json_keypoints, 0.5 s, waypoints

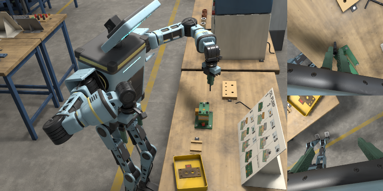R 340 -360 321, -1 0 -100, 0 -100 0, 110. L 434 313 173, -2 0 -100, 88 -47 -2, 12. Base. Camera 956 -1090 1196, -48 65 -59, 85 52 -11
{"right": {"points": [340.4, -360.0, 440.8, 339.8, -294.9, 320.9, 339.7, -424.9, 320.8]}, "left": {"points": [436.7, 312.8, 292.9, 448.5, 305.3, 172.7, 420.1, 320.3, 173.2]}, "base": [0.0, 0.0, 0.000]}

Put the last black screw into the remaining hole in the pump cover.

{"right": {"points": [340.5, -359.9, 440.6, 339.9, -294.8, 320.6, 339.8, -424.8, 320.5]}, "left": {"points": [423.1, 201.0, 307.0, 432.7, 200.9, 186.9, 412.7, 200.4, 187.0]}}
